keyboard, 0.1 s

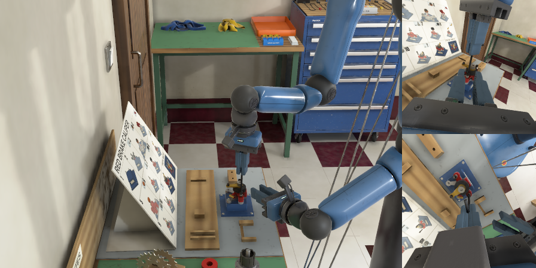R 114 726 1151, 0 100 0, 93 0 -37, 4. L 156 753 1073, -51 17 84, 86 0 51, 20. Base. Camera 881, 0 47 88, 100 1 0

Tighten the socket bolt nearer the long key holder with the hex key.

R> e2 x4
